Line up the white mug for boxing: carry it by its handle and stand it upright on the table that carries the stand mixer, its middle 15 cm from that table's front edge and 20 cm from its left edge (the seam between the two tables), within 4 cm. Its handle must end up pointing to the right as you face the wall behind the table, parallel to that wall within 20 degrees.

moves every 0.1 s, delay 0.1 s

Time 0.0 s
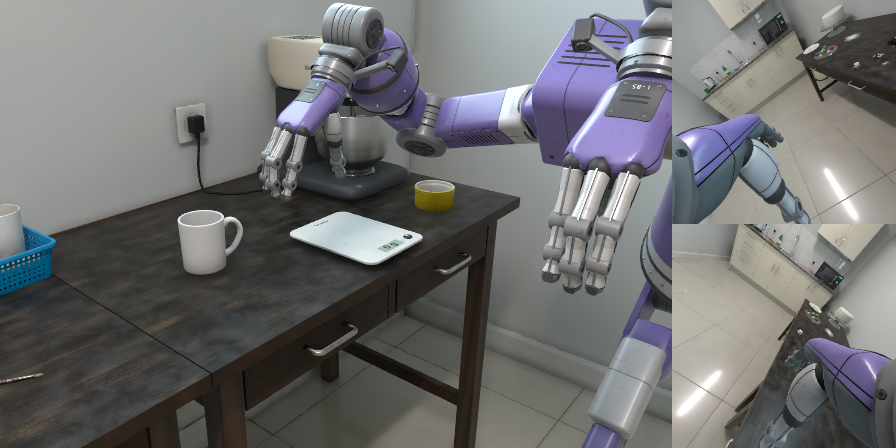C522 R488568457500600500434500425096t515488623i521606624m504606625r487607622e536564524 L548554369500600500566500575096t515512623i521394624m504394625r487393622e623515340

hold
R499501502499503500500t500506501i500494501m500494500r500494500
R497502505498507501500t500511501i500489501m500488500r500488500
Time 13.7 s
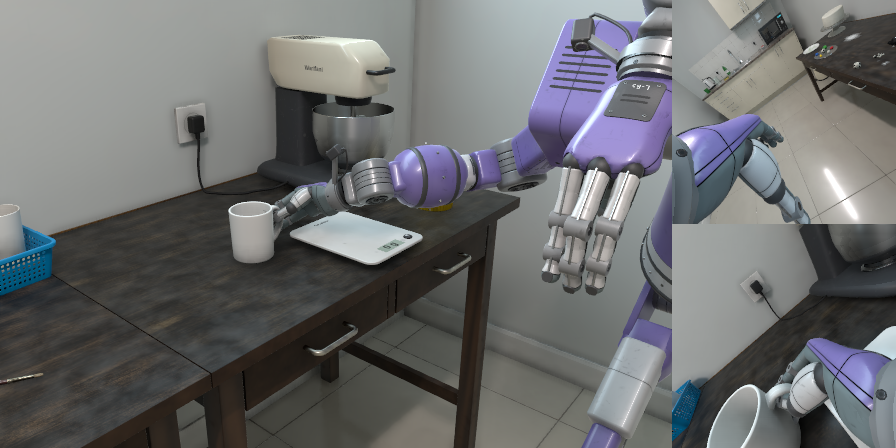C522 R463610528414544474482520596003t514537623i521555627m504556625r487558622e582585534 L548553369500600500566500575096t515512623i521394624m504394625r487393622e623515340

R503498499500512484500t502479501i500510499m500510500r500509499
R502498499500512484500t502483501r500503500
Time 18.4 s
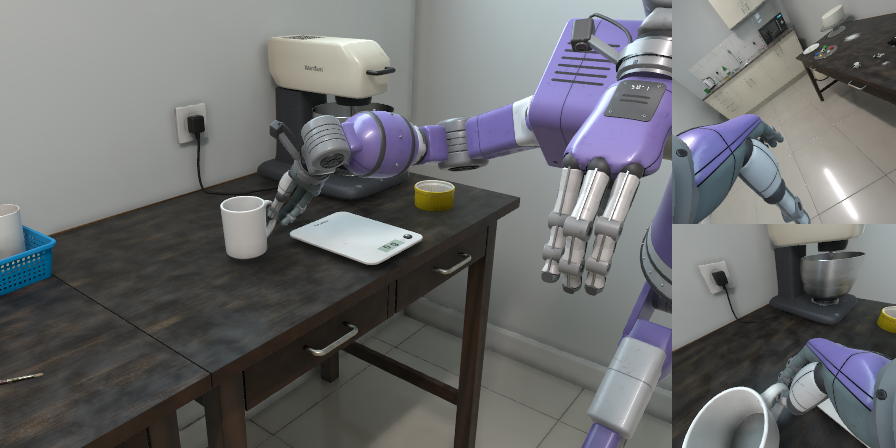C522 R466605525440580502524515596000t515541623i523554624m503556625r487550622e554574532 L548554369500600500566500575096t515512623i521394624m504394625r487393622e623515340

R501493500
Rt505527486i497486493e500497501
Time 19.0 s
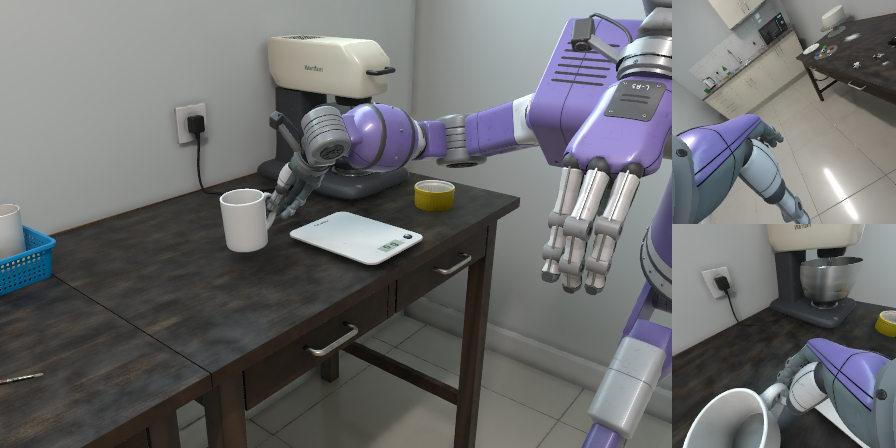C522 R466602524440580502524515596000t515541623i523553624m503556625r487550622e554573532 L548554369500600500566500575096t515512623i521394624m504394625r487393622e623515340

R504500465499499502500
R504501459498499501500
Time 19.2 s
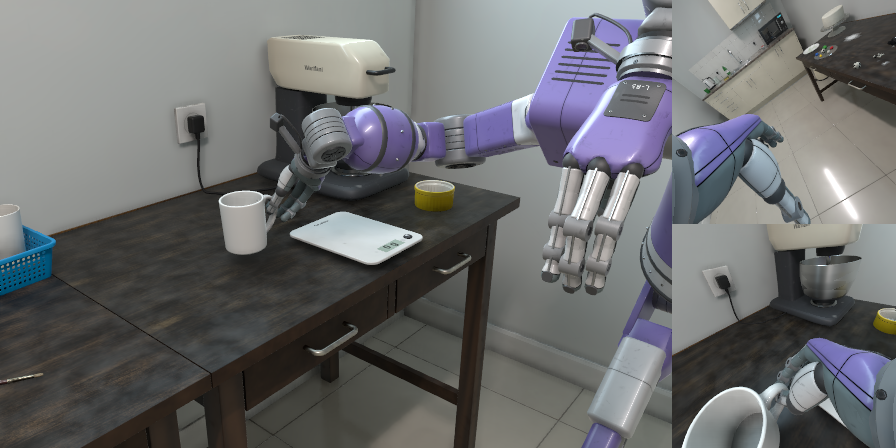C522 R466602520440580502524516596000t515541623i523553624m503556625r487550622e553573531 L548554369500600500566500575096t515512623i521394624m504394625r487393622e623515340

R504502457498499501500e481495491
R505504458498499501500
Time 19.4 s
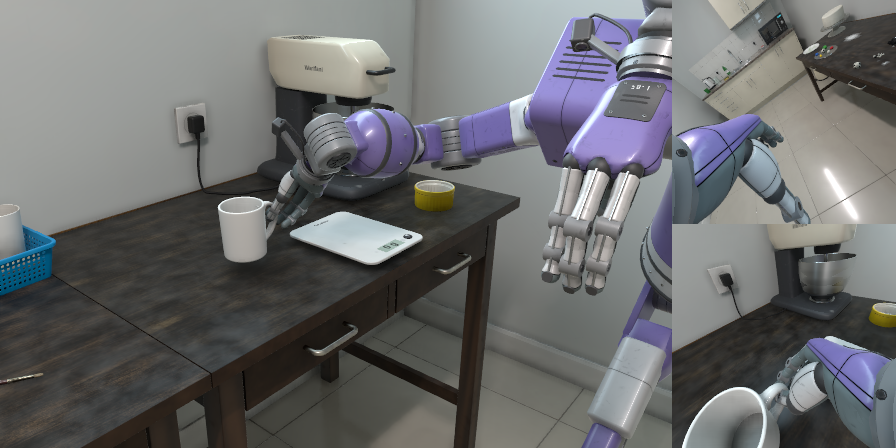C522 R467602512439579501523517596000t515541623i523553624m503556625r487550622e549574530 L548554369500600500566500575096t515512623i521394624m504394625r487393622e623515340

R505507464
R503510472
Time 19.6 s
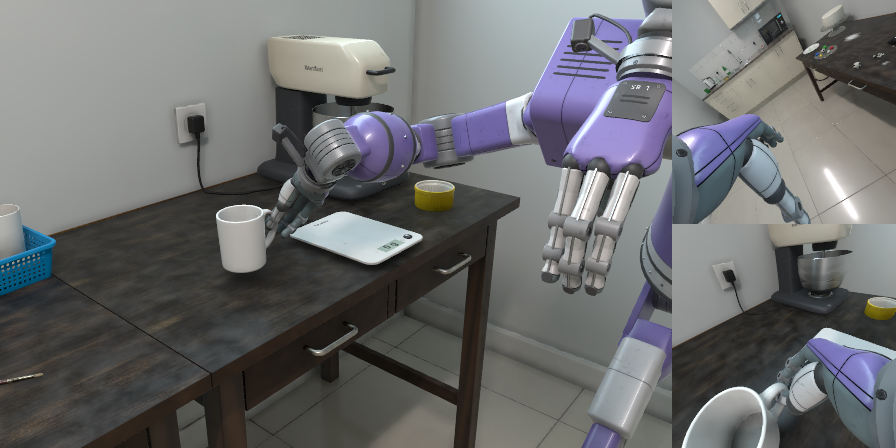C522 R468604501438579500523518596000t515541623i523553624m503556625r487550622e544572527 L548554369500600500566500575096t515512623i521394624m504394625r487393622e623515340

R501512485i496486493m502485493
R500512495
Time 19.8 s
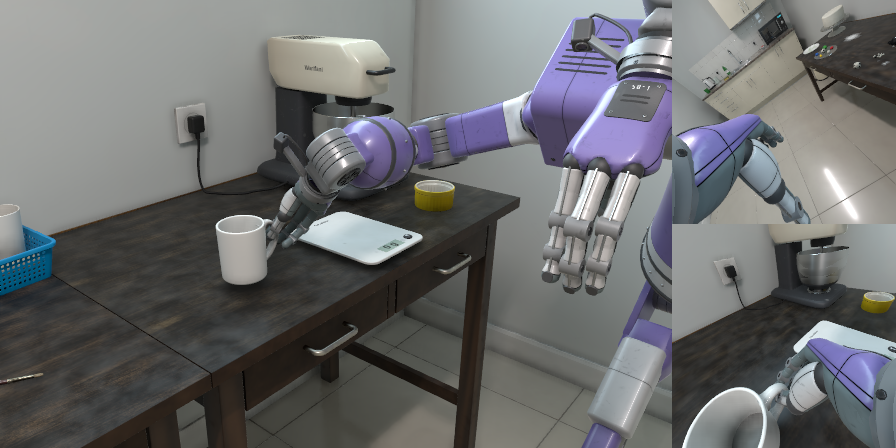C522 R469606497438579500523518596000t515541623i523553624m503556625r487550622e542572526 L548554369500600500566500575096t515512623i521394624m504394625r487393622e623515340

R501510500
R501506500499500501500
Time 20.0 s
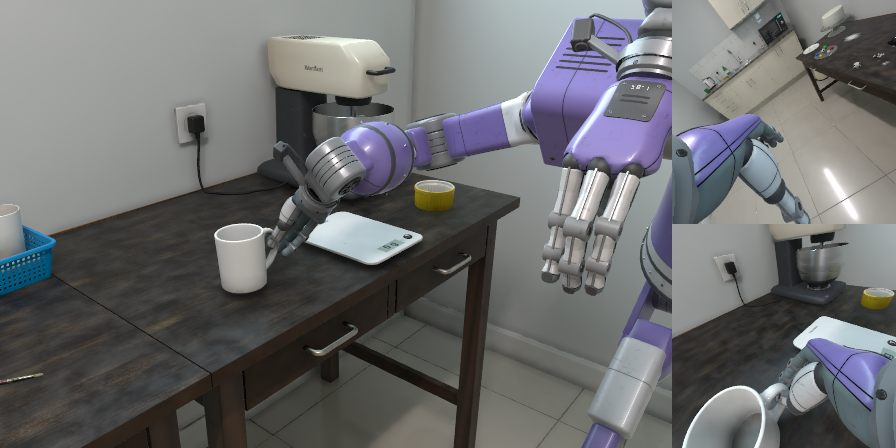C522 R469608495439579500522518596000t515541623i520554624m500555625r487550622e541572525 L548554369500600500566500575096t515512623i521394624m504394625r487393622e623515340

hold
R500500500
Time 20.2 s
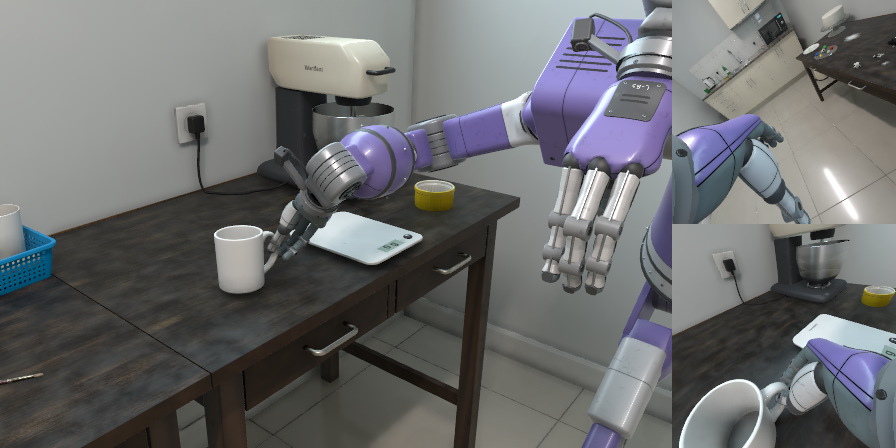C522 R469610495438578499522518596000t515541623i519555624m501554625r487550622e542573525 L548554369500600500566500575096t515512623i521394624m504394625r487393622e623515340

hold
hold
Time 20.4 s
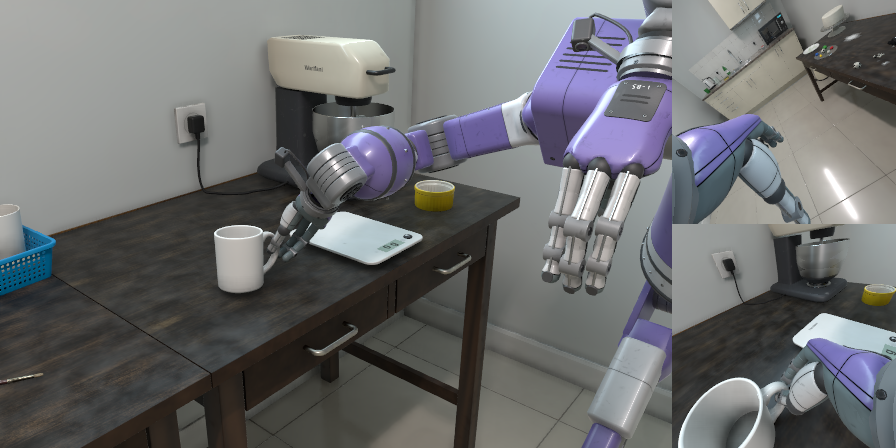C522 R469610495438578499522519596000t516541623i519555624m501554624r487550622e542573525 L548554369500600500566500575096t515512623i521394624m504394625r487393622e623515340

Rt502523489i501486494m504489494
R500498500t498512495i502491497m504492496
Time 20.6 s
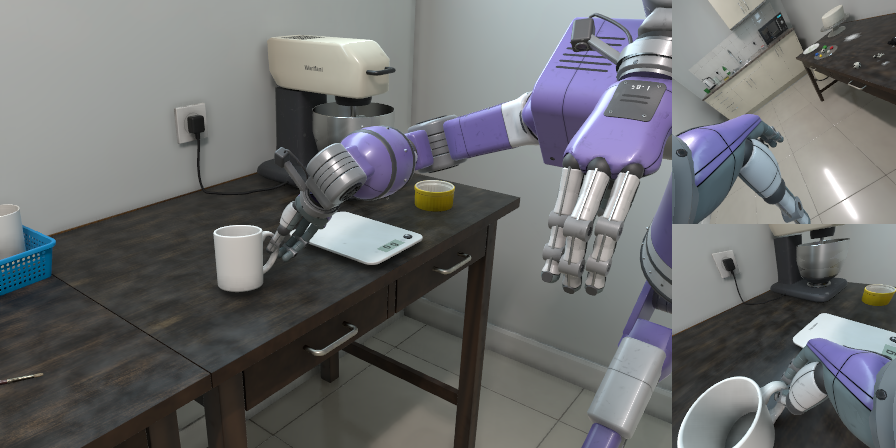C522 R469610495438579499522519596000t518544622i519555624m501553624r487550622e542573525 L548554369500600500566500575096t515512623i521394624m504394625r487393622e623515340

R498498502t495505498i502494498m503494497
R496498504t493502500i501496499m502497499
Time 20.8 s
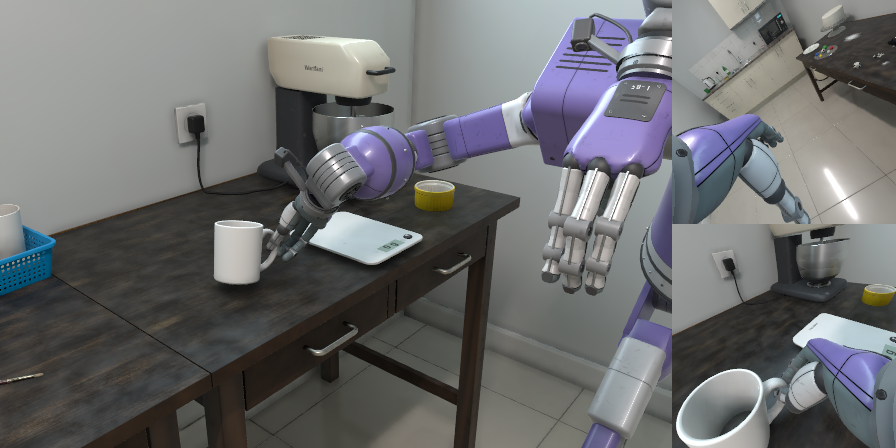C522 R469610495438579499522519596000t520544622i520555624m503552624r487550622e542573525 L548554369500600500566500575096t515512623i521394624m504394625r487393622e623515340

R495499505t492501499i499497499m501497499
R495499504t494502499i499499500m501498500
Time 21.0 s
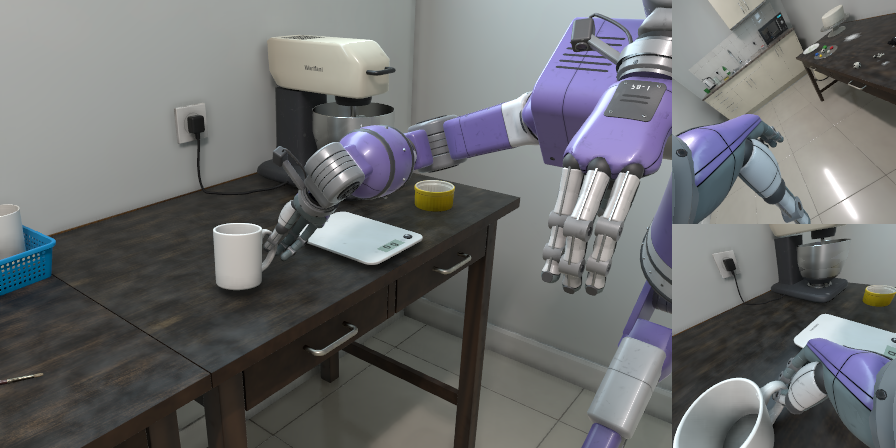C522 R468610496438579499522518596000t519540623i521554624m504554624r487550622e542573525 L548554369500600500566500575096t515512623i521394624m504394625r487393622e623515340

Rt498503499i499500500
Rt499503499
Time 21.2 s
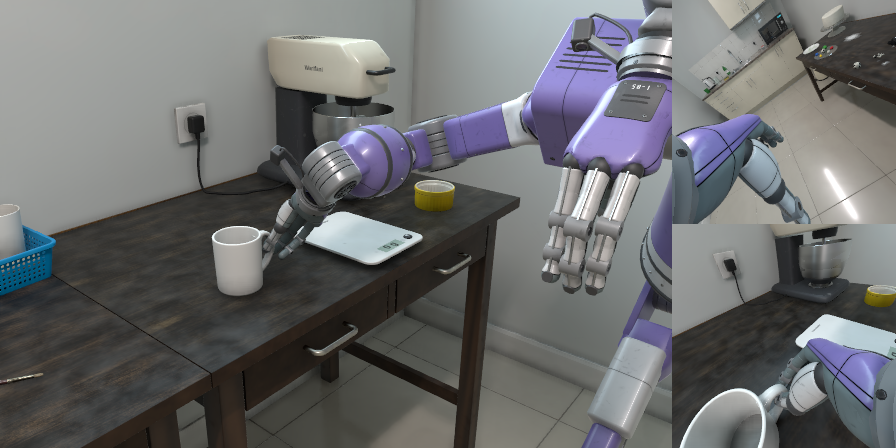C522 R467610497438579499522519596002t515538624i521555625m504555625r487550622e542573525 L548554369500600500566500575096t515512623i521394624m504394625r487393622e623515340

Rt500502500i500500499m500498500
Rm500498499
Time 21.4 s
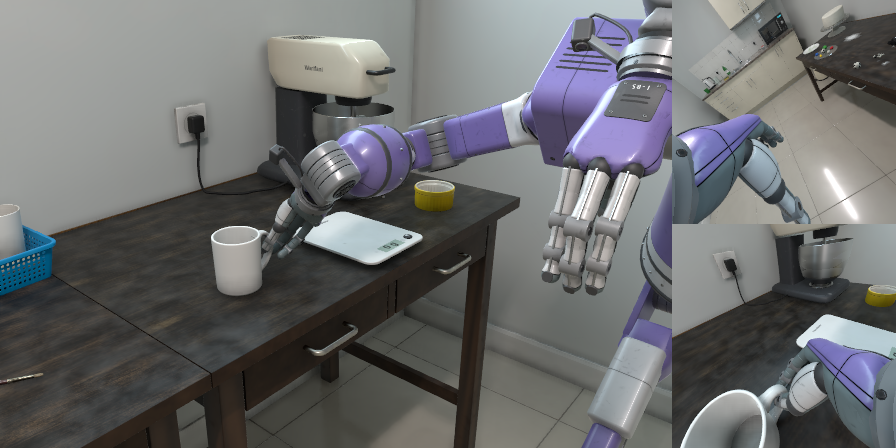C522 R467610497438578499522519596004t515536625i521557625m504555626r487550622e542573525 L548554369500600500566500575096t515512623i521394624m504394625r487393622e623515340

R500501500t500502500i500499500
Rt500501499i500499500m500500499e499496501
Rt500500499i500499500m500501500
